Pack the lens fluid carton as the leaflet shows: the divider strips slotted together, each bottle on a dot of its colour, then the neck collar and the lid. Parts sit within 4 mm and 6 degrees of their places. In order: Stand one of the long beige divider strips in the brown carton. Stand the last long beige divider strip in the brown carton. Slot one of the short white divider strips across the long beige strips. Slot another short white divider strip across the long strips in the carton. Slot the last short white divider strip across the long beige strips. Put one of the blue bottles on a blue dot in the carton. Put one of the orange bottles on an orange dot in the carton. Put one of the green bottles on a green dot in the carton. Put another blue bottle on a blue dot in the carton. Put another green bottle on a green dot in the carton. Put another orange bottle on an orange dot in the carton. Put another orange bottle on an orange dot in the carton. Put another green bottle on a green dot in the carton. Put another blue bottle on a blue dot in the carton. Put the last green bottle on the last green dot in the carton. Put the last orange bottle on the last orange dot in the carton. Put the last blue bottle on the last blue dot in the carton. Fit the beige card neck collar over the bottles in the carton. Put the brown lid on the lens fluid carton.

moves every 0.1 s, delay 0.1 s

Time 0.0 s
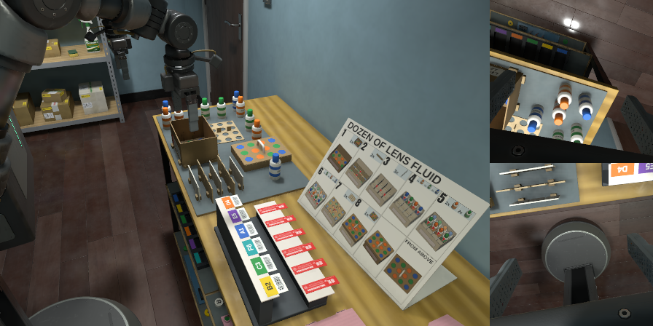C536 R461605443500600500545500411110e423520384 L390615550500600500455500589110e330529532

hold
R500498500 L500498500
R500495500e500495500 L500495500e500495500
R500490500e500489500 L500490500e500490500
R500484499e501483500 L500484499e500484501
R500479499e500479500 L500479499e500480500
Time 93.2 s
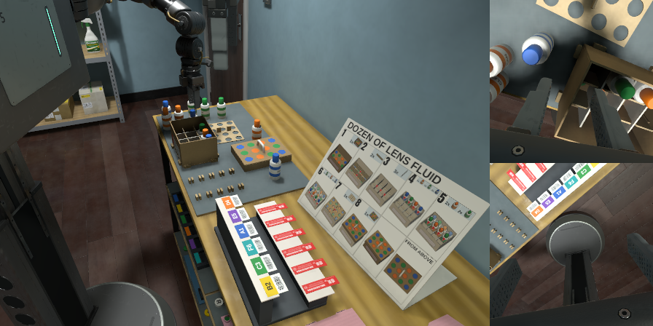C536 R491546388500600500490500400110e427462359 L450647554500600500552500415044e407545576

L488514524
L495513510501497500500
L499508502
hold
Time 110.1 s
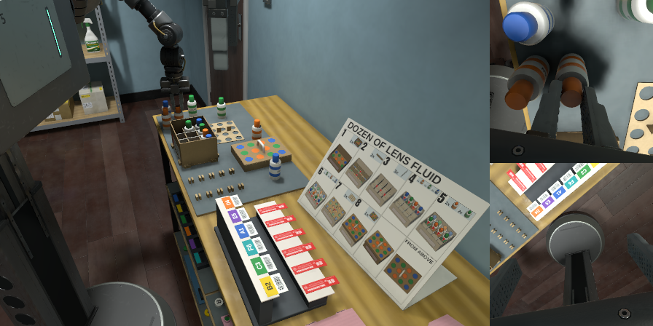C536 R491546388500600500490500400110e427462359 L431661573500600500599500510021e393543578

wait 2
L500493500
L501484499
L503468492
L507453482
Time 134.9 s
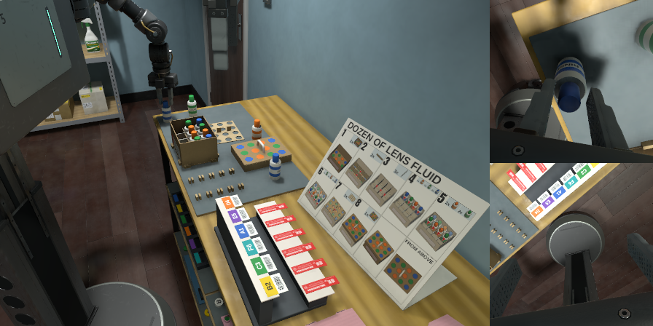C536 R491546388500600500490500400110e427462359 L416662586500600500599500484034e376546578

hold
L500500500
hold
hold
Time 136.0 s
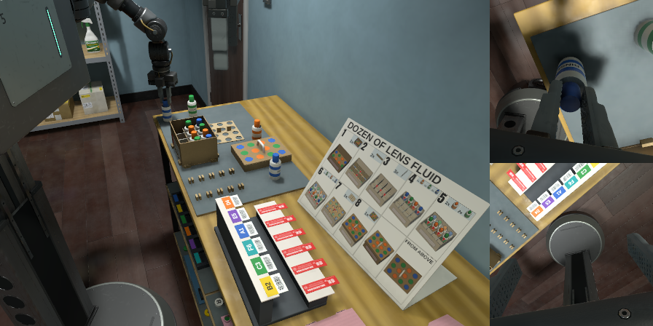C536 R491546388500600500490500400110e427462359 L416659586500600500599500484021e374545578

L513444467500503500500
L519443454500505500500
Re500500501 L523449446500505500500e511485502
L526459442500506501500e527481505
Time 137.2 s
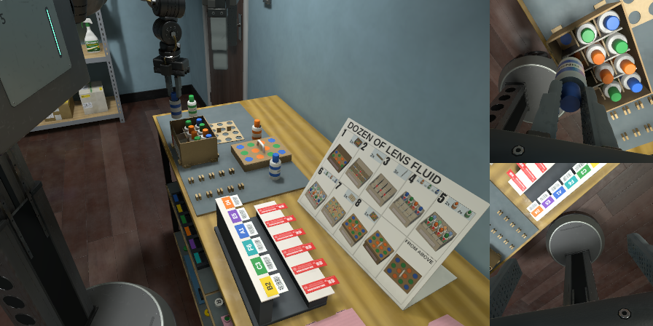C536 R491546388500600500490500400110e426462359 L440627528500600500594500466021e408545576

L507499483500501500500e526497492
L505500484499502500500e524494492
L505501484e527485491
Re500500499 L507500484500502500500e529475488
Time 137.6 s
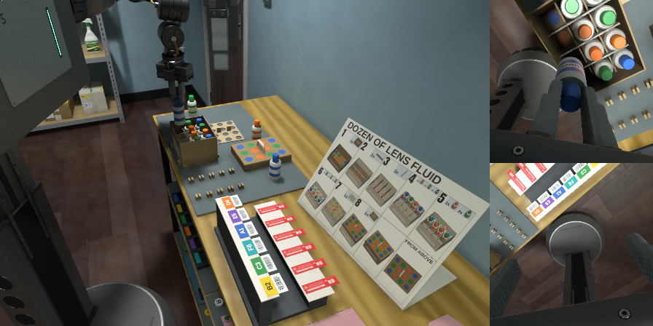C536 R491546388500600500490500400110e426462359 L443628518500600500593500463021e422545572

L507499485e530472485
L507502483500502500500e531479482
L509509477500502500500
L508513478
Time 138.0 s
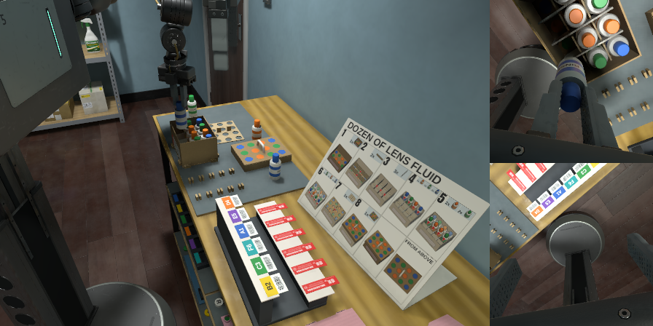C536 R491546388500600500490500400110e426462359 L446628512500600500592500461021e434536566

L505514487
L502509495499501500500
hold
L499501500
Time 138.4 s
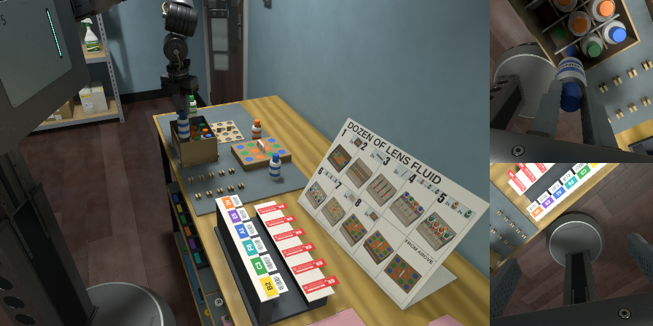C536 R491546388500600500490500400110e426462359 L448633506500600500591500459021e443537560

hold
hold
hold
hold
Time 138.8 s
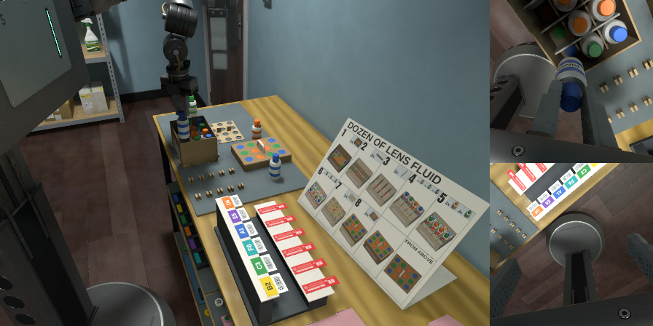C536 R491546388500600500490500400110e426462359 L448633506500600500591500459021e443537560

L500502500
L500507501
L500517500
Re500499500 L500526500e503522498
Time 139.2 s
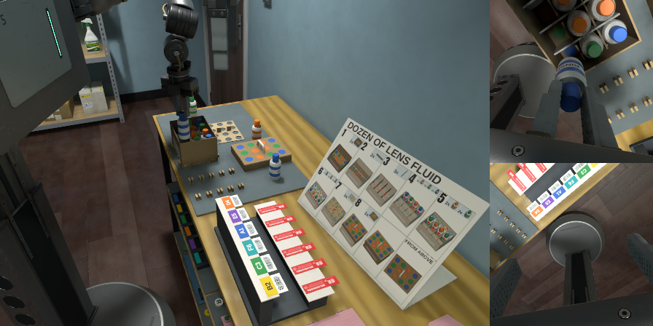C536 R491546388500600500490500400110e426462359 L448635506500600500591500459021e443538560

L500532500e501526498
L500534500
L500534500
L499533500
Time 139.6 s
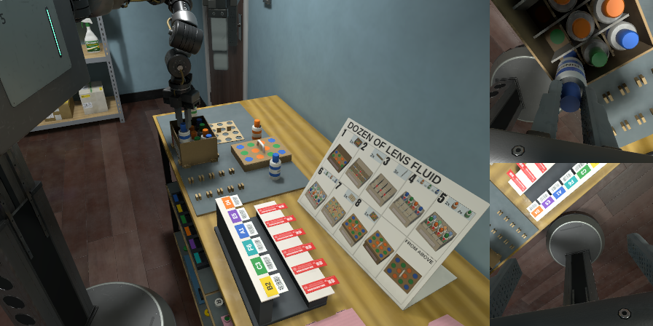C536 R491546388500600500490500400110e426462359 L448646506500600500591500459021e444547559

L499529500
L499524500
L500515500
L500508500500500500515
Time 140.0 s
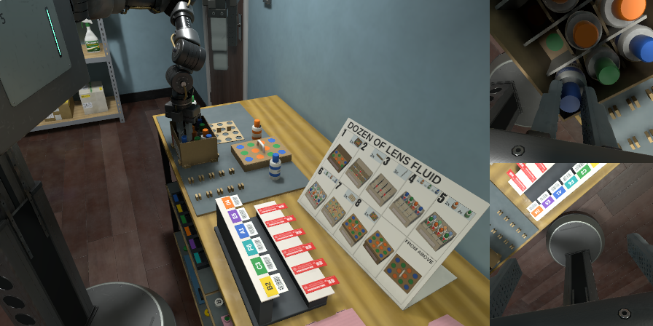C536 R491546388500600500490500400110e426462359 L448658506500600500591500459021e445554558

L500503500500500500505
hold
hold
hold
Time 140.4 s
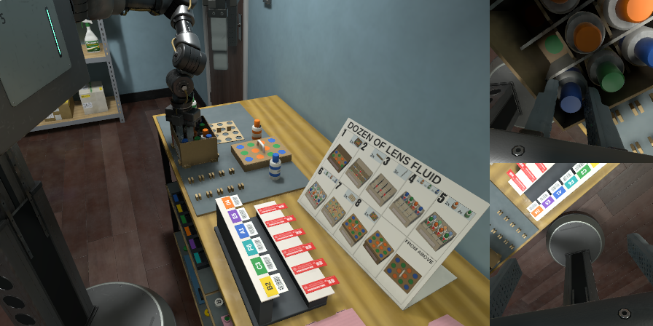C536 R491546388500600500490500400110e426462359 L448661506500600500591500459026e445556557

hold
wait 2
L500492500
L500484500
L500472501
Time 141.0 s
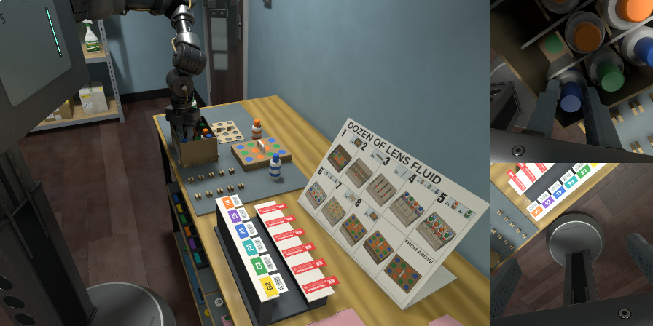C536 R491546388500600500490500400110e426462359 L448660506500600500591500459026e445555558

L499466505
L499470517500501500500
L497482531501502500500e467483524
L495493548501504500500e451487528
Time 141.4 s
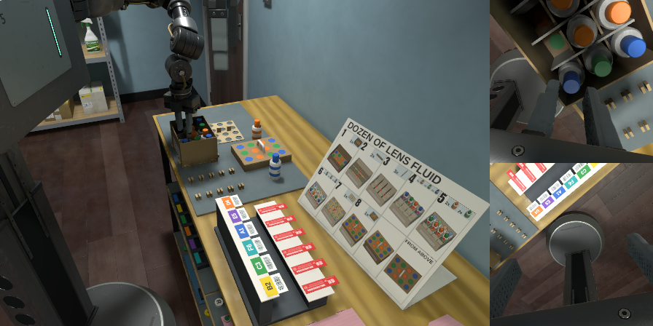C536 R491546388500600500490500400110e427462359 L448648509500600500591500459026e440548562

L494498559500505500518
L494500565500505500500
L493500565500505500500
L494500565500505500500
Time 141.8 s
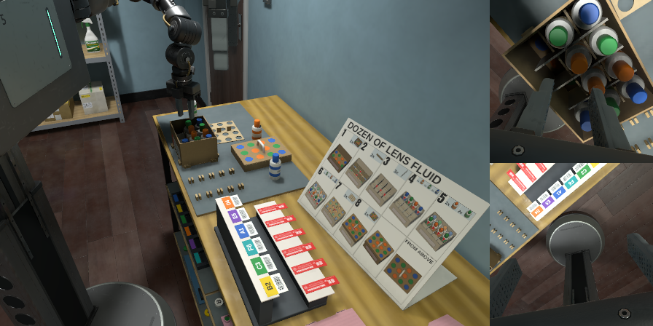C536 R491546388500600500490500400110e426462359 L447646530500600500588500453044e418545573

L494500565501506500500
L495500565501506500500
L494500565501506500500
L494500566500505500500
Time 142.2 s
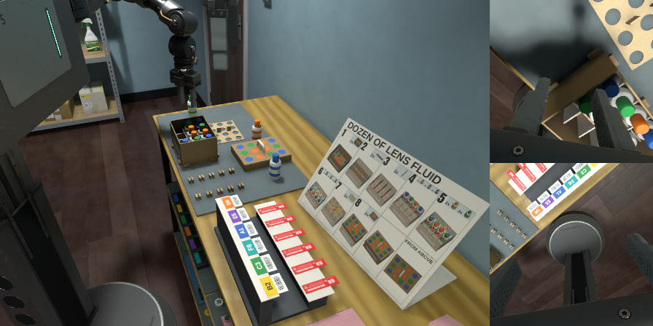C536 R491546388500600500490500400110e426462359 L445646556500600500585500447044e398545578

L494500566500505500500
L494500565501505500500
L495501561501505500500
L496506552501505500500
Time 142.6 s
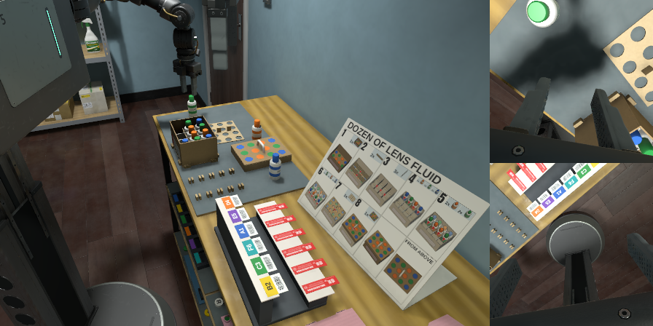C536 R491546388500600500490500400110e426462359 L443646582500600499581500441044e392545578

L497512539
L499514522501502500500
L500512510
L500507502
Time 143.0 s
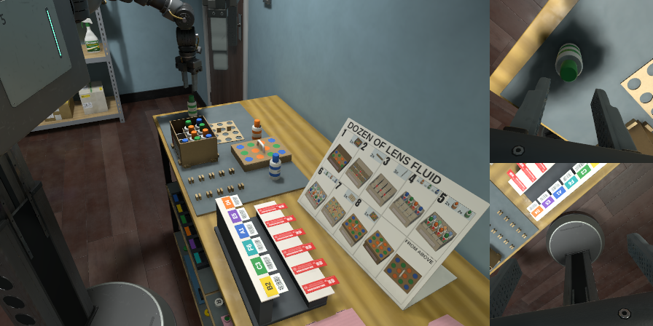C536 R491546388500600500490500400110e426462359 L442650598500600499578500437044e396545578

hold
hold
hold
hold
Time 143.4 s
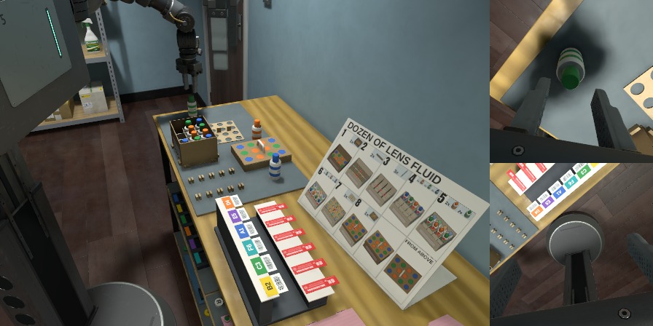C536 R491546388500600500490500400110e426462359 L442652599500600500578500437044e397545578

L500505500500500500490
L499510499
L499518499
L499523499
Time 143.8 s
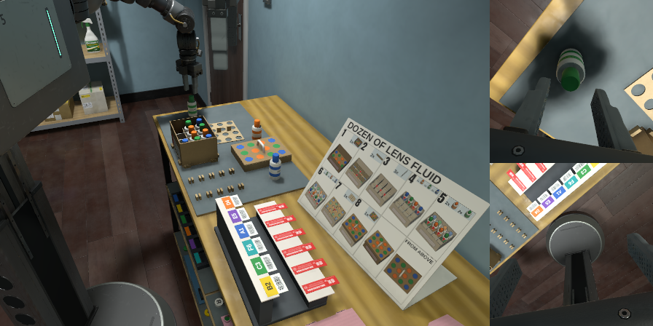C536 R491546388500600500490500400110e426462359 L442654599500600500578500437043e398546578

L500520500
L500512500
L500505500
hold
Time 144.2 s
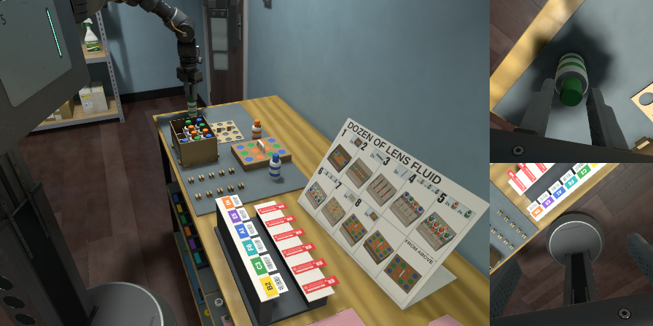C536 R491546388500600500490500400110e426462359 L442661599499600500578500437034e403547577

hold
L500499499500500499466
hold
L500500500500500500500
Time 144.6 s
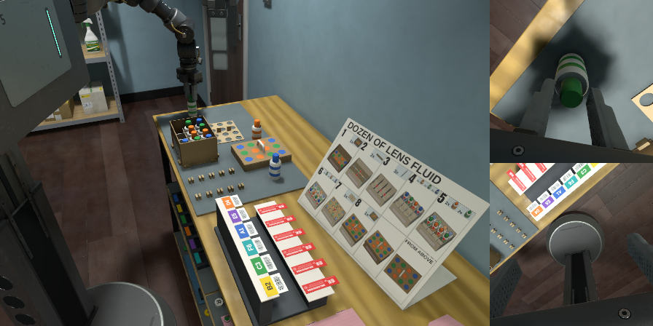C536 R491546388500600500490500400110e426462359 L442662599500600500578500437034e403548577

hold
hold
hold
L500492500
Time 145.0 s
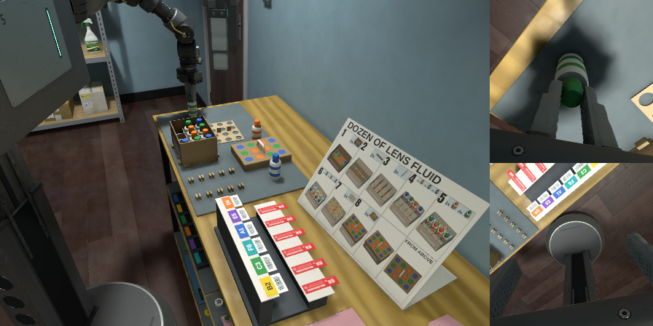C536 R491546388500600500490500400110e426462359 L442662599500600500578500437021e403548577

L500482498
L501463488500501500500
L501447474500502500500
L502437455500504500500
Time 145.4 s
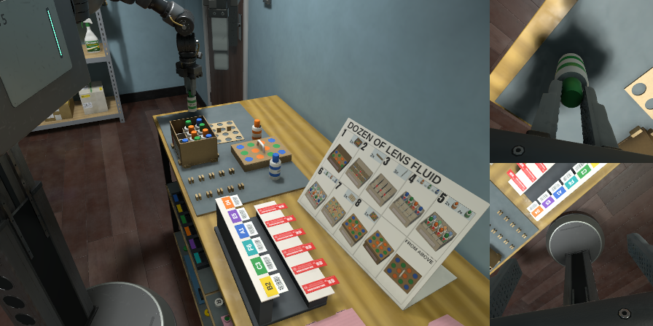C536 R491546388500600500490500400110e426462359 L442652596500600500577500437021e398546578

L502439441500505500500
L503450432500506501500e485492500
Re500499501 L503465429499507501500e502489500
L504483428499507501500
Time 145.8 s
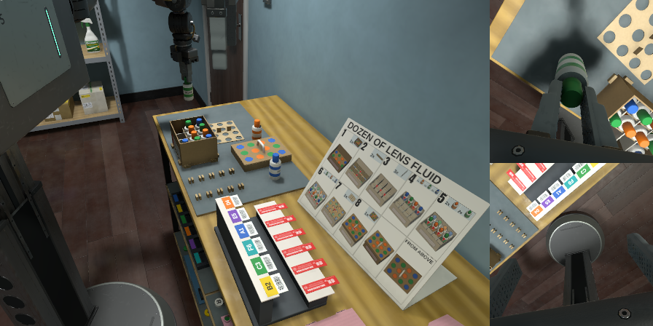C536 R490546388500600500490500400110e426462359 L442630573501600501573500431021e386542579

L503495428499507501500
L504499427499506501500
L503500427499506501500
L503500426499506500500
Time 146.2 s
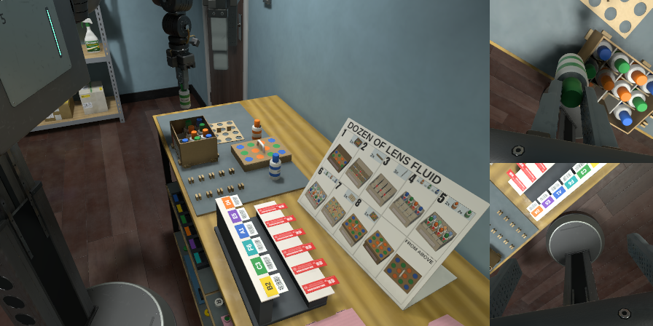C536 R491546388500600500490500400110e426462359 L443627546500600501566501425021e394541578

L502502428499506500500
L502506438499506501500e565509483
L502511452499505501500e557505481
L502514472e536504486
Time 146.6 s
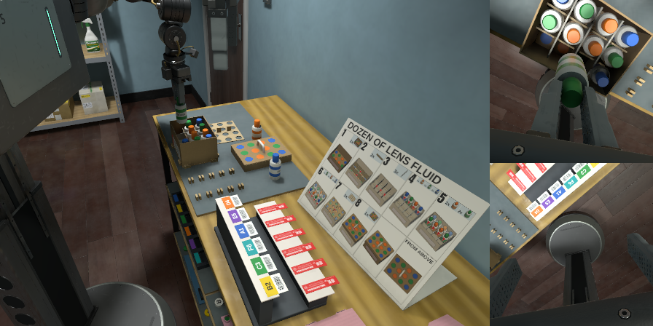C536 R491546388500600500490500400110e426462359 L444629520500600501560500420021e418545573

L499513488e516503493
L498508497
hold
L500500500
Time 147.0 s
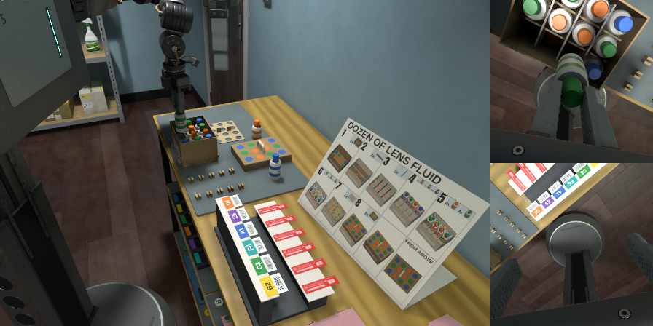C536 R491546388500600500490500400110e426462359 L444633515500600500559500419021e427546569

hold
hold
hold
L499503499
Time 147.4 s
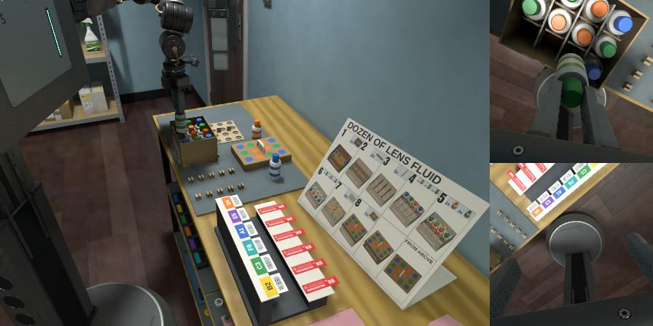C536 R491546388500600500490500400110e426462359 L444633515500600500559500419021e427546569

L499507499
L499517499e505504497
L500526500e505506497
L501531500
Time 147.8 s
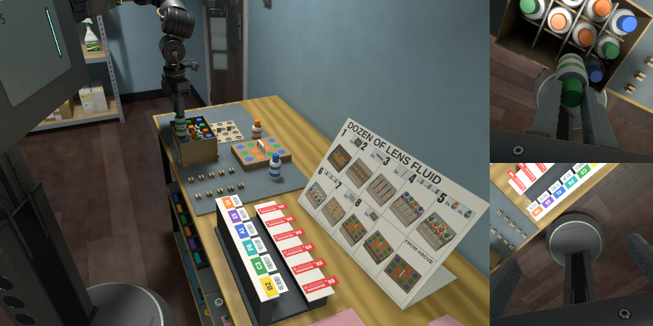C536 R491546388500600500490500400110e426462359 L444638515500600500559500419021e428548569

L500534500
L499535500
L500534500
L500529500
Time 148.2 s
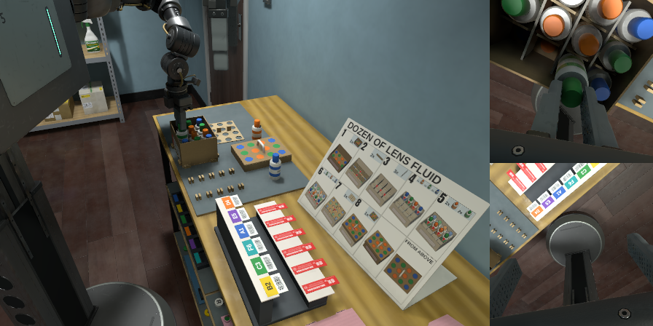C536 R491546388500600500490500400110e426462359 L444652515500600500559500419021e430553567

L500523500
L499515500
L499508500500500500514
L500503500500500500505
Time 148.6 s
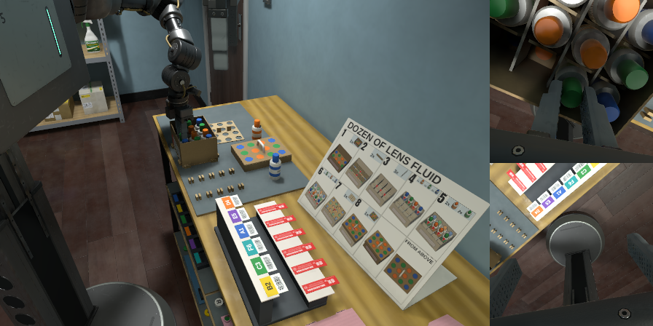C536 R491546388500600500490500400110e426462359 L444660515500600500559500419021e431558566

hold
hold
hold
hold
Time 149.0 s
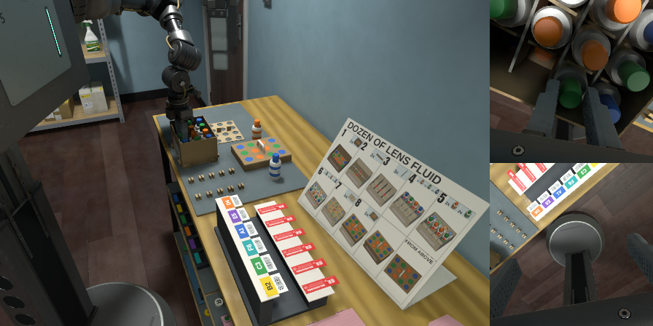C536 R491546388500600500490500400110e426462359 L444661515500600500559500419026e431558566

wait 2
L499491500
L500482500
L502470500
L506465502
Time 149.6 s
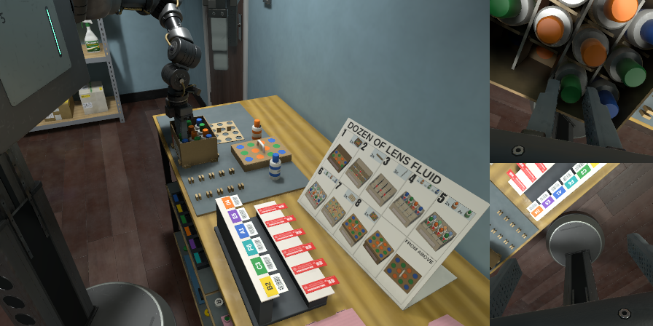C536 R491546388500600500490500400110e426462359 L444657515500600500559500419026e431557566

L519471508
L534484515500500500518
L550494522
L559499526
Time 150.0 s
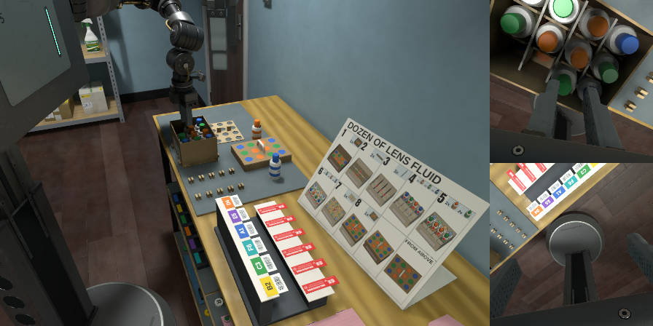C536 R490546388500600500490500400110e426462359 L451647518500600500559500419026e429551568

L563500528
L563500527e524498487
L563499527e528497484
L564499527e532498480
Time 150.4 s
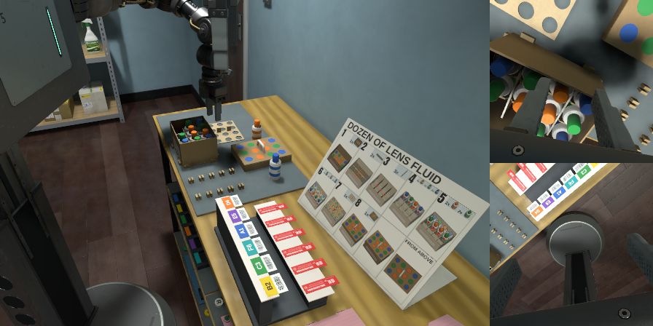C536 R491546388500600500490500400110e426462359 L475647528500600499559500419044e435550565

L563499528
L562501527
L553506524
L540512518
